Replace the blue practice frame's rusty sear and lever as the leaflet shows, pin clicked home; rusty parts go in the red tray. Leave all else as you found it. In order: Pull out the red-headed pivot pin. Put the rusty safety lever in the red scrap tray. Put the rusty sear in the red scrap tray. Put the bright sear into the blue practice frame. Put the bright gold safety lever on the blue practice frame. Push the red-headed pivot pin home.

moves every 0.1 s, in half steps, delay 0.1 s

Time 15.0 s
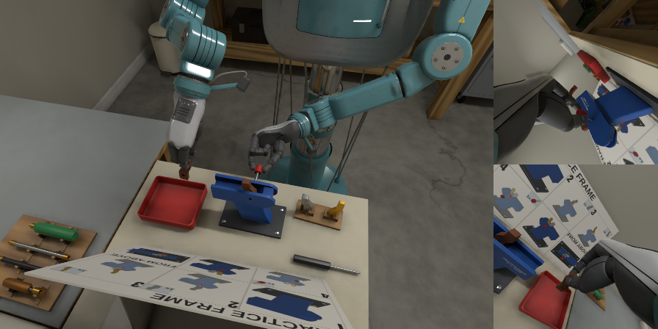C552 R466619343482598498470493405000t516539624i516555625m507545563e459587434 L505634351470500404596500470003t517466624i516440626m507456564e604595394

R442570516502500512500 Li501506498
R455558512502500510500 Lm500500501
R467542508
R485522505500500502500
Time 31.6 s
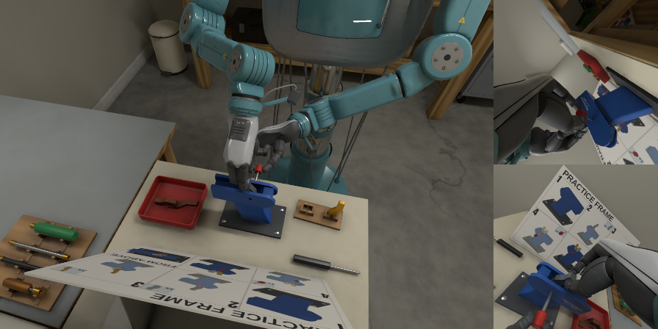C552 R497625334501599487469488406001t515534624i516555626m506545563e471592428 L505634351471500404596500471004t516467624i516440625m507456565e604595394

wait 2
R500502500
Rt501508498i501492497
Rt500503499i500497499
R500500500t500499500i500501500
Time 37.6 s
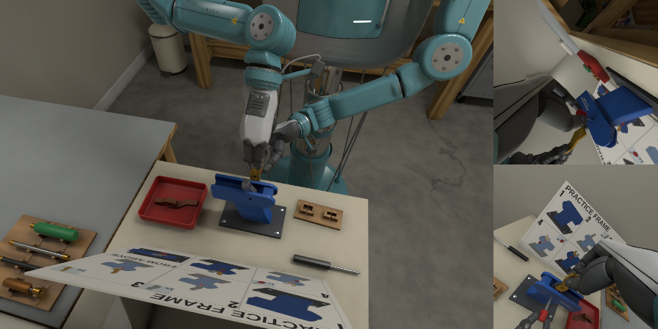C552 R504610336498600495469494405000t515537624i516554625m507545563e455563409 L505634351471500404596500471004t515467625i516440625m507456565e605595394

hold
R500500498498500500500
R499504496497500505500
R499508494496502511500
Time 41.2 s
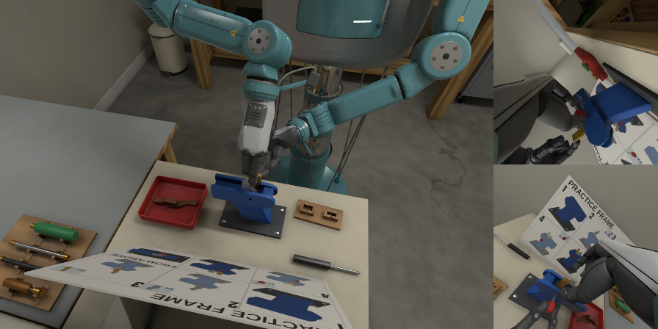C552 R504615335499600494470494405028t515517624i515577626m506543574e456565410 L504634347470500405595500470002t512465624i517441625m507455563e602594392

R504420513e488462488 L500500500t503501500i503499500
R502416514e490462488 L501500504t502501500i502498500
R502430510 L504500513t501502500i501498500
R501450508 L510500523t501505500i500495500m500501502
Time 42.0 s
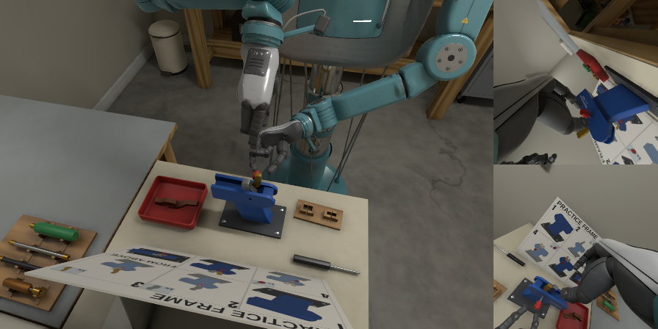C552 R504594339499600494470494405028t515517624i515577626m506543574e452556407 L507634351471500404596500471011t515472625i518435626m507456569e606595393

L509498484
L502498477
L497498474i499500500m500500501
L496498468i499499500
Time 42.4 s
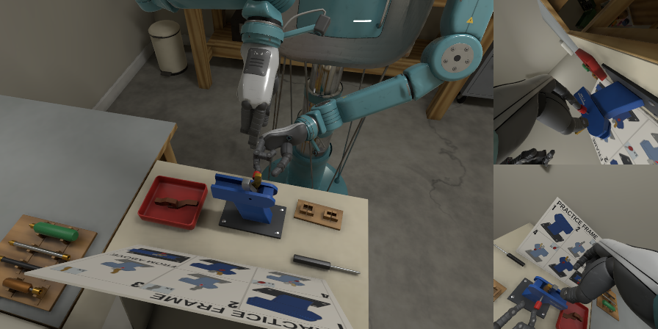C552 R504593339498600494470493405028t515517624i515577626m506543574e452556407 L509634349469500405595500469011t515472624i516435625m506456574e608595392

L495496462
L496496456i498497501
L497496450
L494498456i498496502
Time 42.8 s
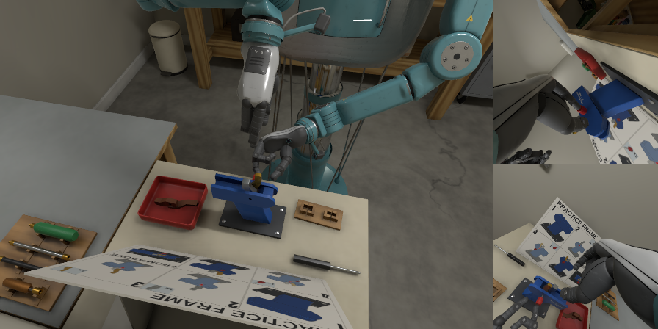C552 R504593339498600494470493405028t515517624i515577626m506543574e452556407 L508634346469501405595500469011t515472624i515436625m506456574e607594391

L497496470i499496501
L501496471
L502498487i499494502
L502498502i499494502
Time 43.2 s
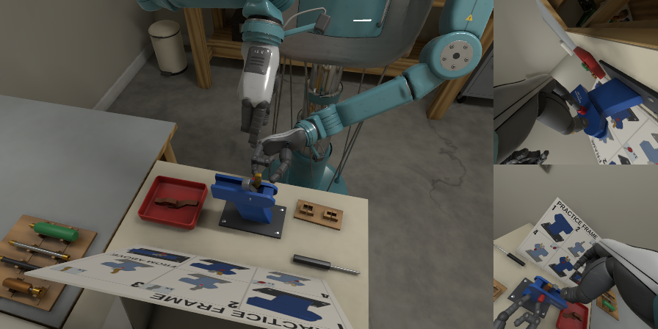C552 R504593339498600494470493405028t515517624i515577626m506543574e452556407 L508634345468501405595500468011t515472625i515436625m506456574e606593390

L500498502i499494502
hold
L498498500i499497500
hold
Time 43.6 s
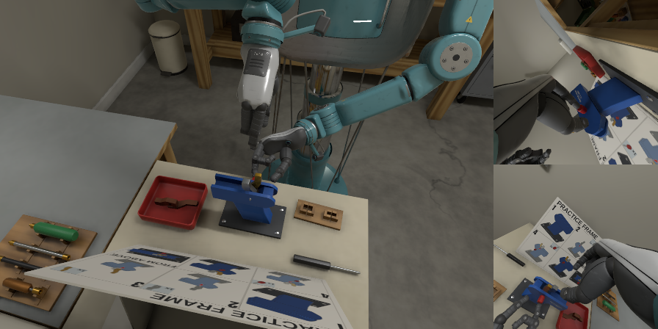C552 R504593339499600494470494405028t515517624i515577626m506543574e452556407 L508634345470500405595500470013t515472625i515432627m506456574e607594391

L501500506t500501500i500500499
L509498527t500507500i501496499
L519494547t500513500i501491499e532510510
L533482557t500512500i500490500
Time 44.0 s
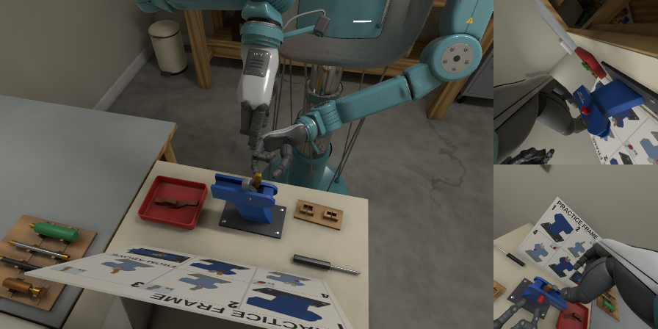C552 R504594339499600494470494405028t515517624i515577626m506543574e452556407 L509634349470500404596500470018t515476625i515429626m506456574e608595392

L538472556
L533474547
L524480532
L511490516
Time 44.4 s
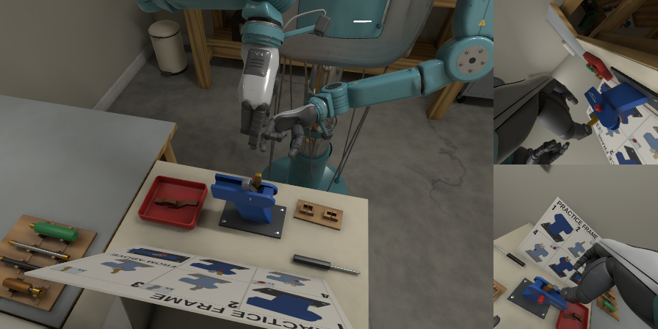C552 R504593339499600494470494405028t515517624i515577626m506543574e452556407 L515629359470500404596500470032t515485625i515421626m506456574e619597395

hold
hold
hold
hold
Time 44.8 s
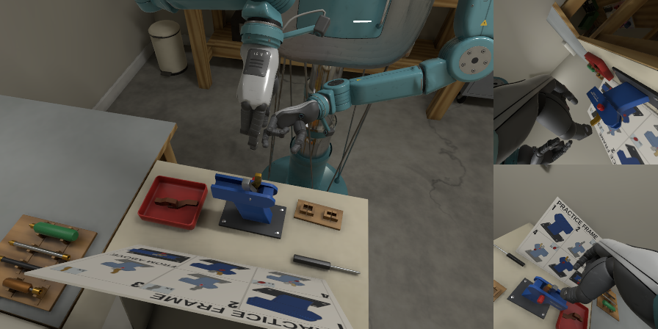C552 R504594339499600494470494405028t515517624i515577626m506543574e452556407 L517628361471500404596500471032t515486625i515421626m506456574e621597395

hold
hold
hold
hold
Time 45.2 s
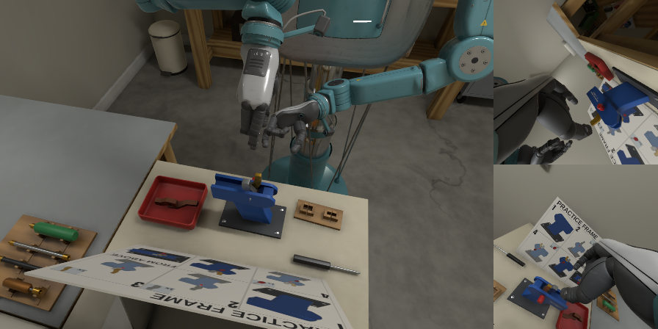C552 R504594339499600494470494405028t515517624i515577626m506543574e452556407 L517628361471500404596500471032t515486625i515421626m506456574e621597395

done
